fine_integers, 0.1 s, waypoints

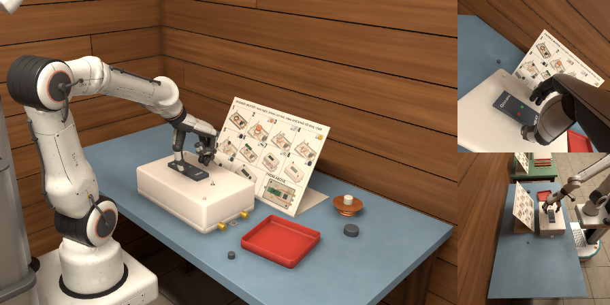R 496 120 140, 0 0 -100, 100 0 0, 67, tips 22 22 177, 34 111 178, 9 111 178, -14 57 94, -30 56 85. Base. Camera -384 -929 787, 64 65 -41, 72 -70 2
49600,11988,13987,-22210,-22143,-23,6714,2151,2232,17668,3358,11067,17790,879,11086,17800,-1401,5719,9422,-3001,5571,8458,0,0,0

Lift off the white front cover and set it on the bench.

49639,11972,12720,-22371,-21959,14,6708,2166,2214,17668,3379,11063,17788,878,11107,17805,-1489,5724,9393,-3030,5575,8517,39,59,1
